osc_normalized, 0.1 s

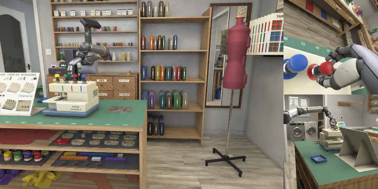R 200 -693 259, 2 1 -100, -61 -79 -2, 36, tips 13 15 104, 21 64 106, 6 63 105, -8 34 55. Base. Camera 722 -1871 388, -7 98 -21, 100 8 0

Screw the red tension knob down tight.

[-0.003, 0.001, -0.002, -0.004, -0.005, 0.309, 0.11, 0.000, 0.000, 0.000, 0.000, 0.000, 0.000, 0.000, 0.000, 0.000, 0.000, 0.000, 0.000, 0.000, 0.000, 0.000]
